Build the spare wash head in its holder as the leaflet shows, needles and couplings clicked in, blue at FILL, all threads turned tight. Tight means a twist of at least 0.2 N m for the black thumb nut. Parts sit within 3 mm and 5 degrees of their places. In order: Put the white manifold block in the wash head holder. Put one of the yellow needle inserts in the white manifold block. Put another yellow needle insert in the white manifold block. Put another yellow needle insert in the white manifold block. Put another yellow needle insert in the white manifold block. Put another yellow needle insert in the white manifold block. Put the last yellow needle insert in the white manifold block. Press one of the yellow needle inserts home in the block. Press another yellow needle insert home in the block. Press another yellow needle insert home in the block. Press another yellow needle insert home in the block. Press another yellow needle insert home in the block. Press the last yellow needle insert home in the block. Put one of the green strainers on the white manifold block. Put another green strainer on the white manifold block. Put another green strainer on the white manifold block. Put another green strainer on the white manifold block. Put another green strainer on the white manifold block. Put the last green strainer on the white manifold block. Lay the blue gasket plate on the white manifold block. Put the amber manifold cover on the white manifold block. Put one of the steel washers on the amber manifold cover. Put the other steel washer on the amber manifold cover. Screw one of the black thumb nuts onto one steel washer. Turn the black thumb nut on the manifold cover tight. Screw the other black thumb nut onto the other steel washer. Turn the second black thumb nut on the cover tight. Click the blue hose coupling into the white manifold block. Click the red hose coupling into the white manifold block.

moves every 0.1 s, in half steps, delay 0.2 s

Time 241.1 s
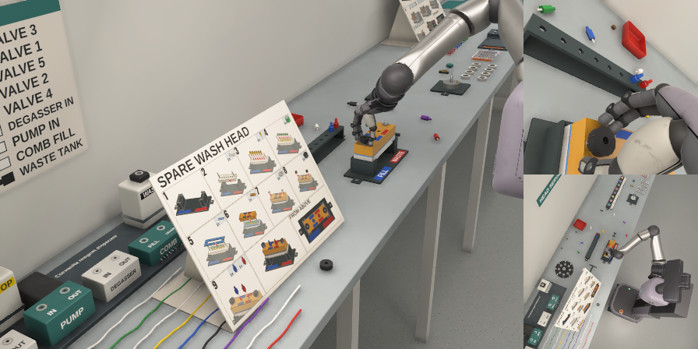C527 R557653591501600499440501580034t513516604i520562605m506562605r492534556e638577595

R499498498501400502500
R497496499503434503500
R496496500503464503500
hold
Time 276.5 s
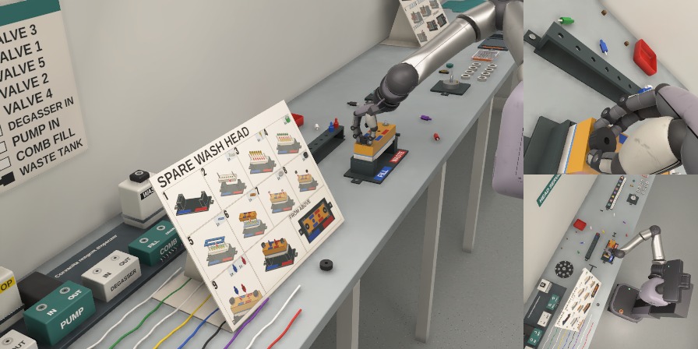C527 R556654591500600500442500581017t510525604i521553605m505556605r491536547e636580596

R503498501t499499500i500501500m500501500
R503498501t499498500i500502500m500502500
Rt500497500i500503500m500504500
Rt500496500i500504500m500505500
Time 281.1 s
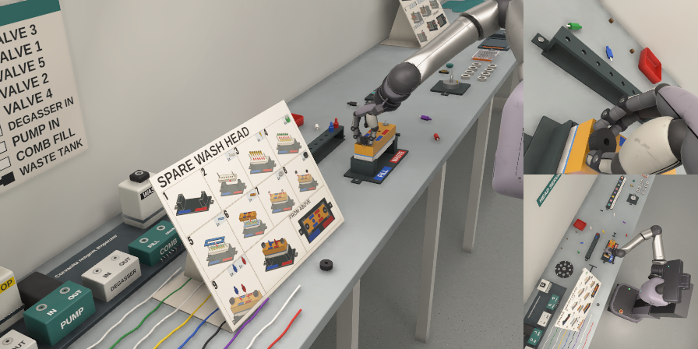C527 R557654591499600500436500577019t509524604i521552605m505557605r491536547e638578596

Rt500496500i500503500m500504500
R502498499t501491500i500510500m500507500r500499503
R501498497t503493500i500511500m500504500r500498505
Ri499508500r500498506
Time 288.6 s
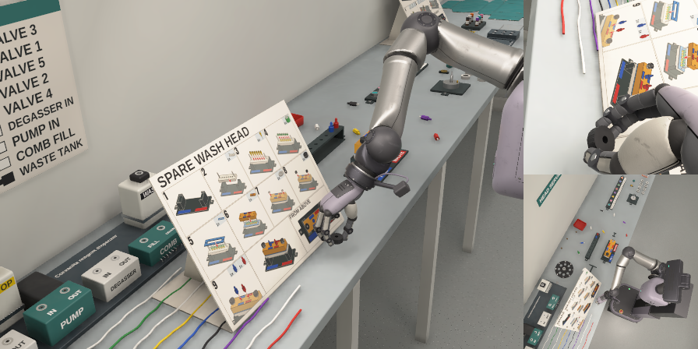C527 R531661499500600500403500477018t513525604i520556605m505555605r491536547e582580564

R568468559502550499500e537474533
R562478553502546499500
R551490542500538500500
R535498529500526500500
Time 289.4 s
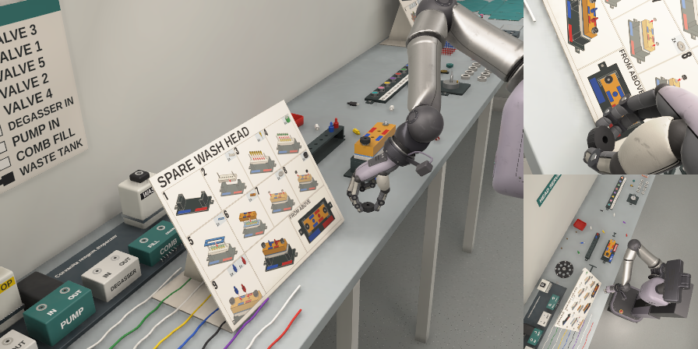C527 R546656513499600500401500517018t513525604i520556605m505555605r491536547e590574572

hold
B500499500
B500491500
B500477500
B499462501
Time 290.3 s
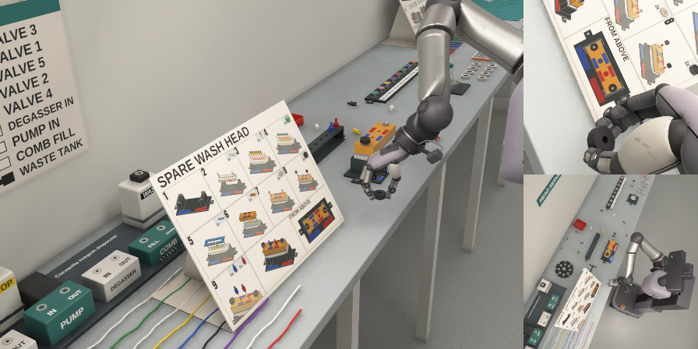C527 R558655530500600500401500517018t513525604i520556605m505555605r491536547e601574589

B499464501
B499479500
hold
hold
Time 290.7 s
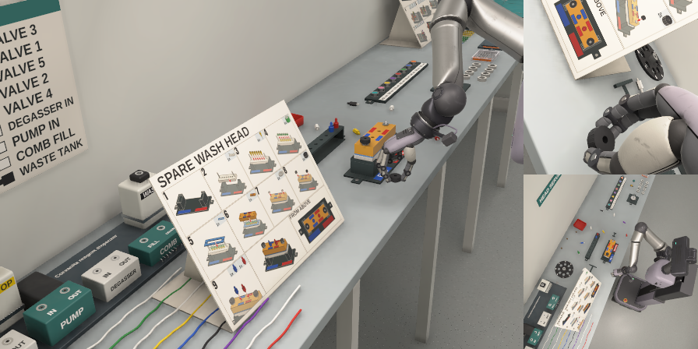C527 R567655544499600500401500516018t513525604i520556605m505555605r491536547e610574603

hold
hold
hold
hold
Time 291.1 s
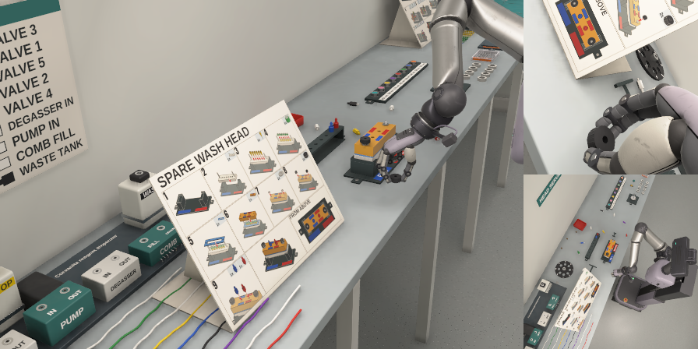C527 R566656543500600500401500517018t513525604i520556605m505555605r491536547e610574602

hold
hold
R502486516
R504472537
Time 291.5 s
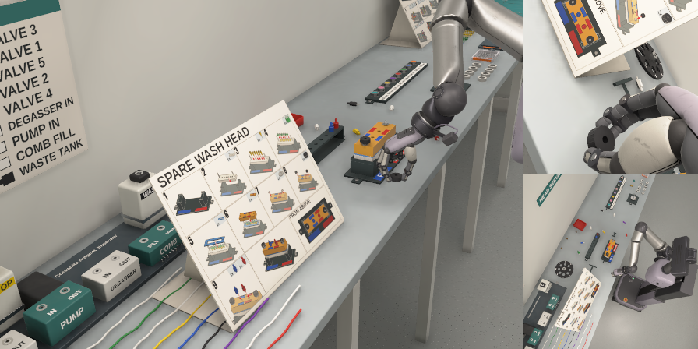C527 R567656543500600500401500517018t513525604i520556605m505555605r491536547e610574602

R509464572
R512466601
R514472623
R515478636e629512583
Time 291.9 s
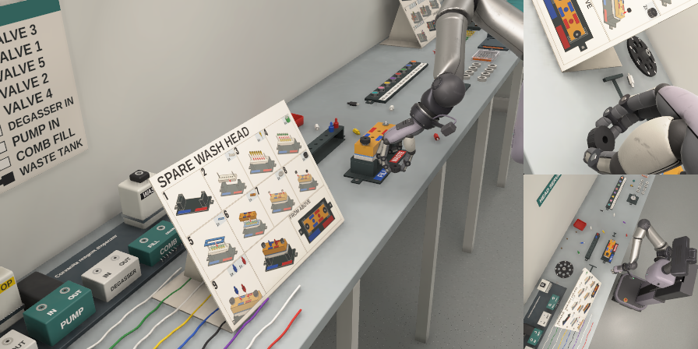C527 R568651553500600500401500517018t513525604i520556605m505555605r491536547e620571610

R516484640e634522574
R516488640e634530563
R516492640e627536549
R516494640e620540537
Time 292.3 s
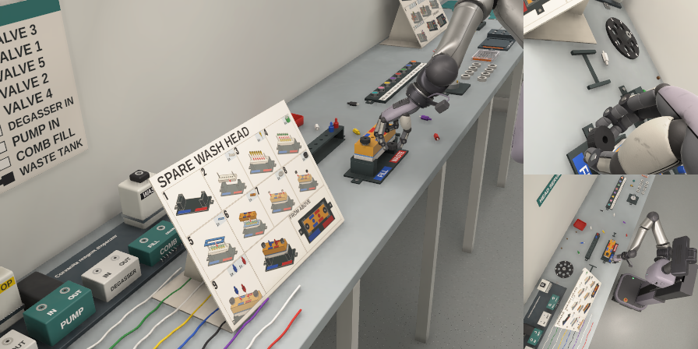C527 R570648573500600500401500516018t513525604i520556605m505555605r491536547e636572620

R514498640e610542528
R513500639e595544519
R515502636502500499500e582544513
R514504628e568542508
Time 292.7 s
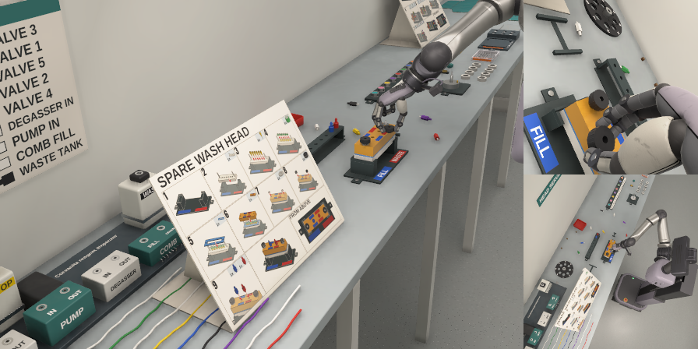C527 R573648599500600499401500517018t513525604i520556605m505555605r491536547e660580628

R511508610
R509510583
R504508550
R502504523
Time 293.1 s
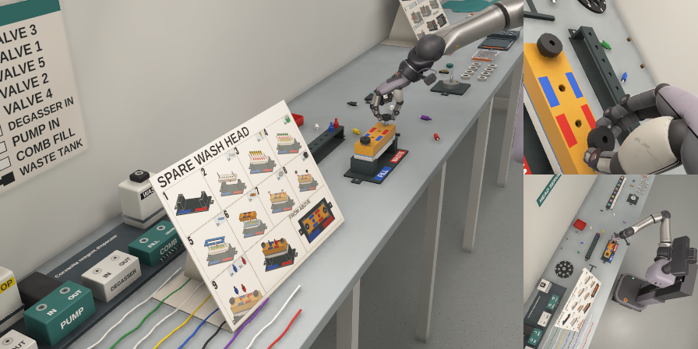C527 R575649618500600500401500517018t513525604i520556605m505555605r491536547e669586629

hold
hold
hold
hold
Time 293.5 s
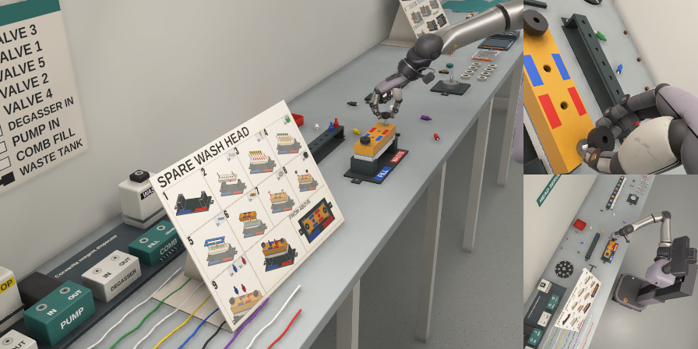C527 R575650621500600500401500517018t513525604i520556605m505555605r491536547e670587629

hold
R499498496
R496498495
hold
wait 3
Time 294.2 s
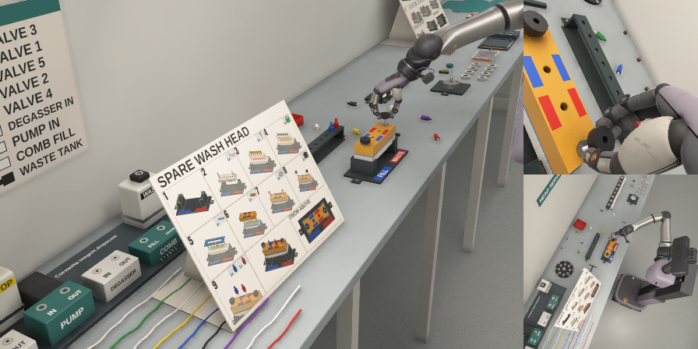C527 R575649621500600500401500517018t513525604i520556605m505555605r491536547e670587629

R502500499
R503502501
R504504500
R504504500
R504506499
R502506499
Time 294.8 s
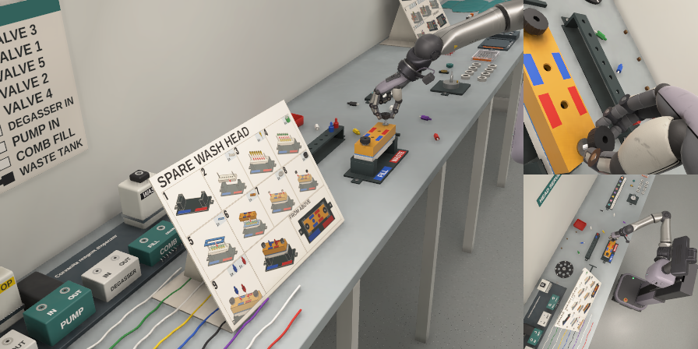C527 R575650621500600500401500517018t513525604i520556605m505555605r491536547e670587629

R500508500
R499508498
R499508498
R499506498
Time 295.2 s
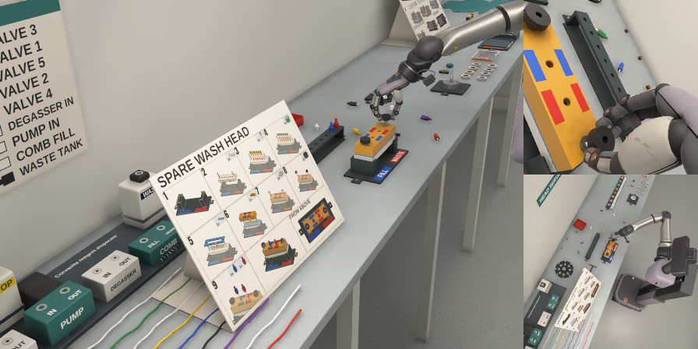C527 R576651621500600500401500517018t513525604i520556605m505555605r491536547e670588629

R499506498
Ri498491498m501493497r500501500
hold
hold
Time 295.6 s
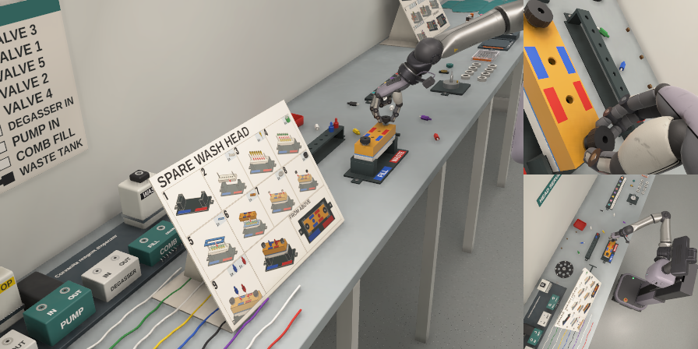C527 R576653621500600500401500517018t513525604i520556605m505556605r491536547e670588629

hold
R501500497500522500500
R500500496500548500500
R500500496500582500500
R499500496500608500500
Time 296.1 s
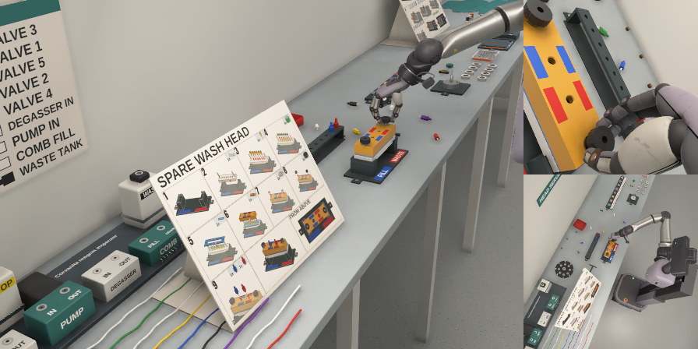C527 R576653621500600500402500522018t513525604i519556605m506556605r491536547e669587629

R499500496500626500500e404460490
R499500496503636501500
R497500497503640501500
R497500497503642501500t503514495e372478470
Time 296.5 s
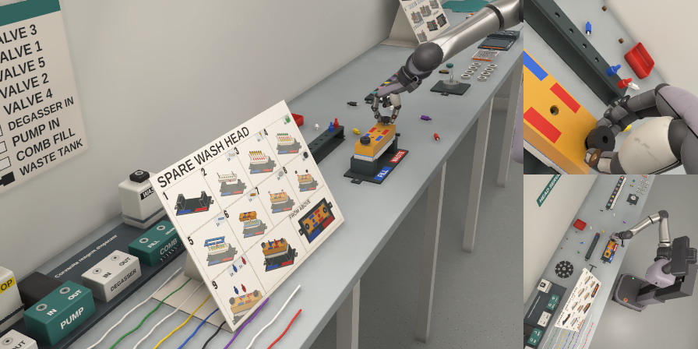C527 R576653621501600499431501573018t512525604i519556605m506556605r491536547e656581628

R497500497503642501500
R497500497502642499500
R497500497502640499500
R497500497502640499500
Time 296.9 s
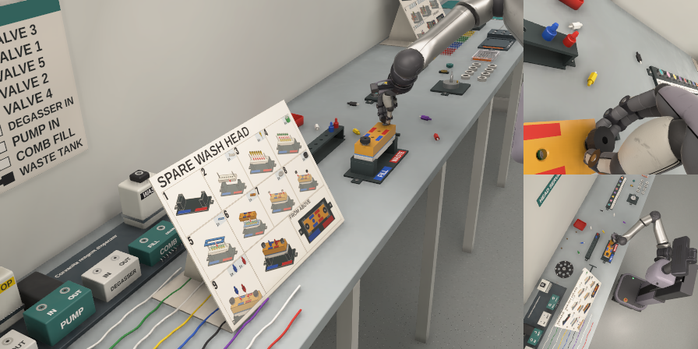C527 R575653621500600499504501600019t512524604i519555605m506555604r491536547e636578623

R499500498500640500500e430516469
R499500498500640500500e438510468
R497500499500640500500e448510471
R497498499500640500500
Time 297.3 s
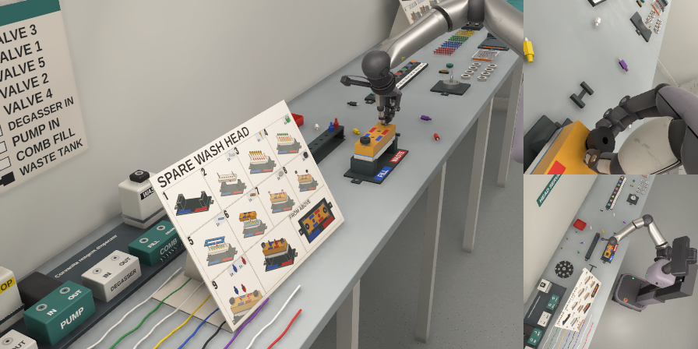C527 R575653621500600500574500568019t512524604i519555605m506555604r491536547e624581618

R498498501500640500500
R500500500500642500500
R500500500500640500500
R500500500500640500500
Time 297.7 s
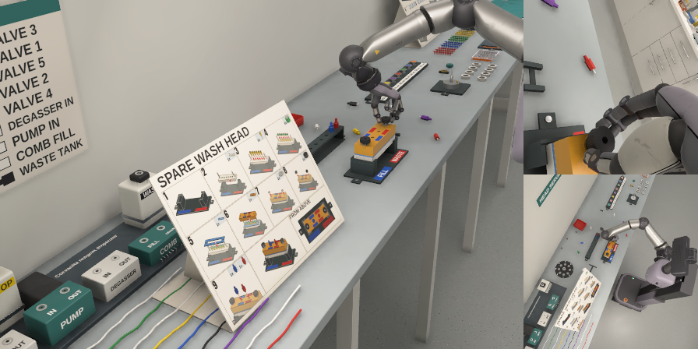C527 R575653621500600500600500496018t513524604i519555605m506555604r491536547e620584617

R500500500500640500500
R503500501500642500500
R503500501500642500500e592510548
R503500501500642500500
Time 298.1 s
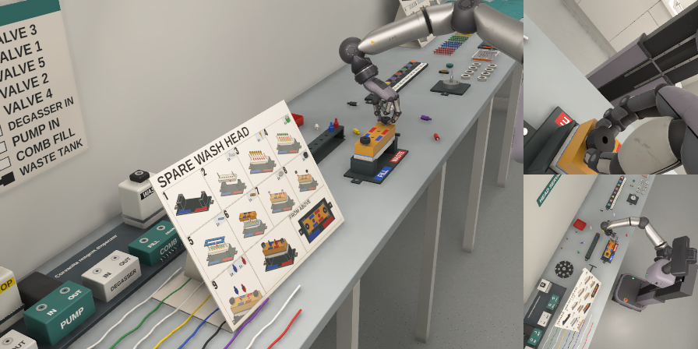C527 R575653621500600500574500433018t513524604i519555605m506555604r491536547e623587620

R502498499500642500500t504515496i500493498m499494498e617506542
R504498499500640500500
R504498499498640501500
R503500497499638503500i499491497m499493497
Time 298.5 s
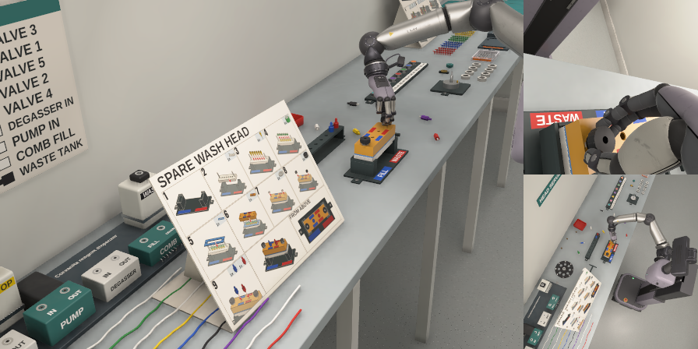C527 R575653622500600501504501400019t513525604i519555605m506556604r491536547e639587627

R502500495499622503500
R502498495499598503500t502510497i499492498m500494498
R502498495499564503500t501504499i499497500m500498500
Rt500499500i500501500m501501500
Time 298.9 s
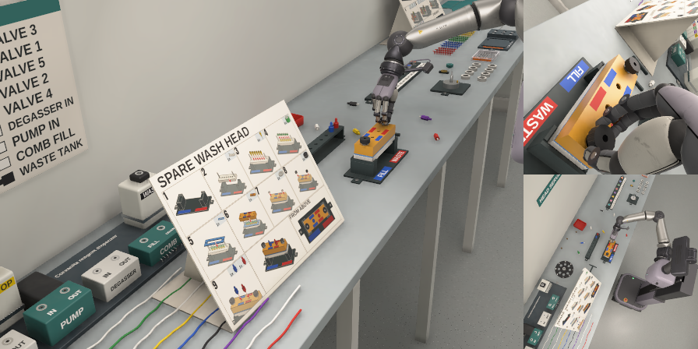C527 R576653622501600500428501430018t514526604i520556605m505556604r491536547e660585629

Rt500498500i500502500m500502500
Rt500497500i500503500m500503500
Rt500496500i500504500m500504500
Rt500494500i500504500m500505500r500499503
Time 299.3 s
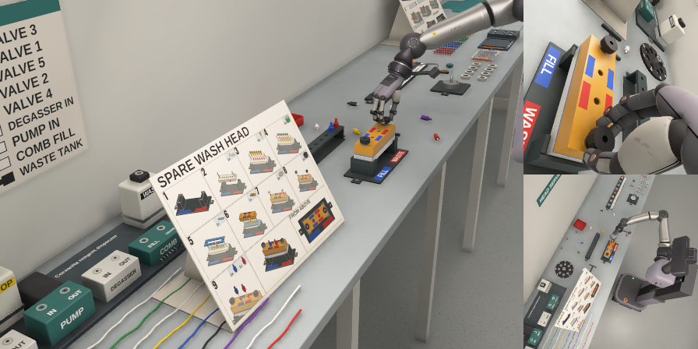C527 R576653622500600499415500447023t513523604i520558606m505558605r491536547e663583629

Rm500503500r500499504
Rm500501500r500499504
Rr500499505
R499498498500498500500t499499500r500499504
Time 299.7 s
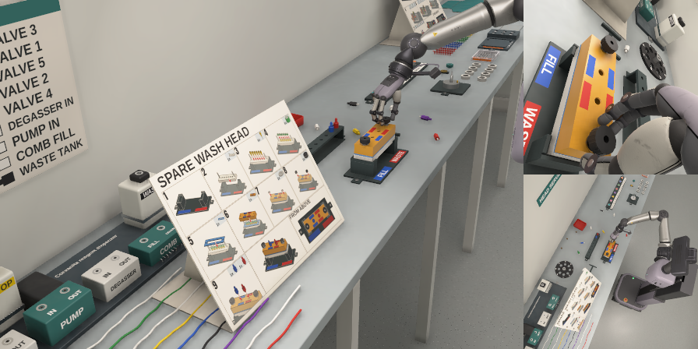C527 R576653621500600500415500447032t513518604i520562606m505563605r491536549e663583629

R499498498500480500500r500499504
R499500498502456499500
R498502501502420499500
R497500499500392500500
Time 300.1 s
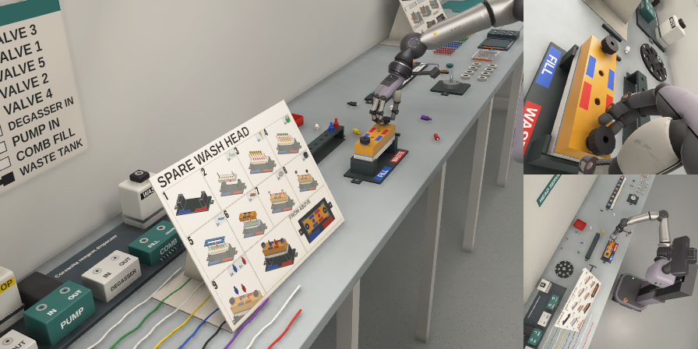C527 R576653621500600500419500442033t513517604i520563606m505563605r491534555e661584629

R496498500500372500500
R497498497498364501500
R496498495498360501500
R498498494497358499500
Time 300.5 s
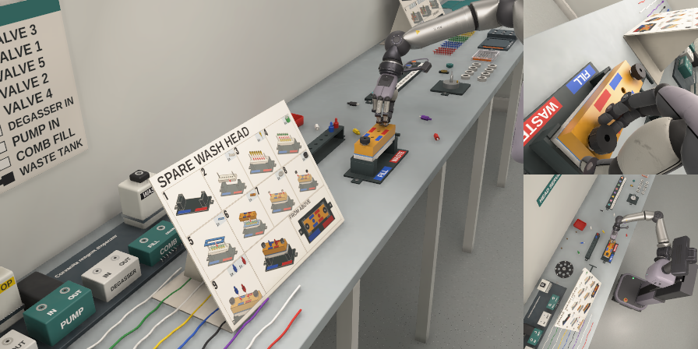C527 R576653622501600501456501410033t512517604i520563606m505563605r491534555e652587630

R498498494497358499500
R498498494499358498500
R498498494500360500500
R499498496500360500500
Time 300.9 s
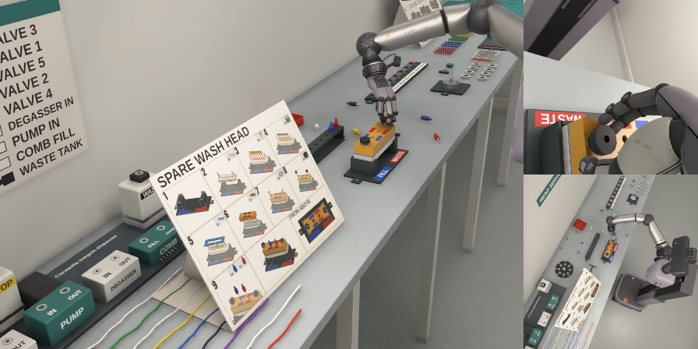C527 R575653622500600501533501405033t512517604i520563606m505563605r491534555e633589626

R499496496500360500500e454474464
R499496496499360498500
R500496494501360497500e483456474
R500498494501360497500
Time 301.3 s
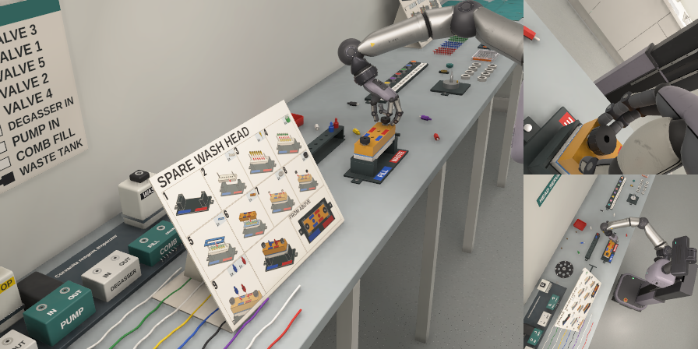C527 R575653622499600500594501466033t512517604i520563606m505563605r491534555e621587618

R500498496500358500500
R500498496500358500500
R502498495500360500500
R502498495502360499500
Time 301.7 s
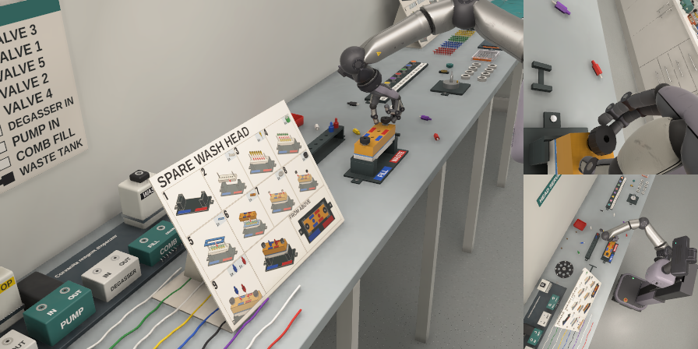C527 R574653621500600500590500543033t512517604i520563606m505563605r491534555e622580617

R502496495502360499500
R502496495500360500500
R502498495499360498500
R502498495500360500500
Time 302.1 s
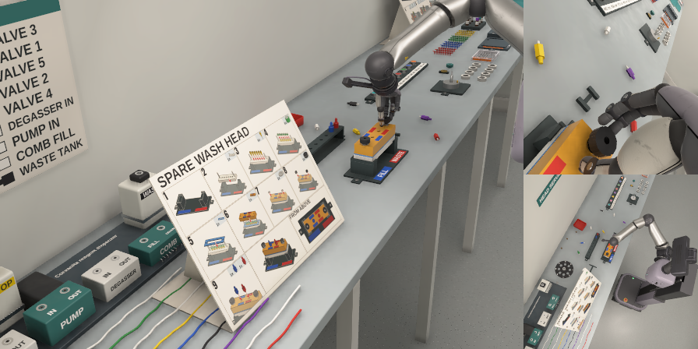C527 R575653621500600500542500591033t512517604i520563606m505563605r491534555e629576619

R502498495502360499500
R502498495502358499500e630534535
R503498497502358499500
R501498497501360502500
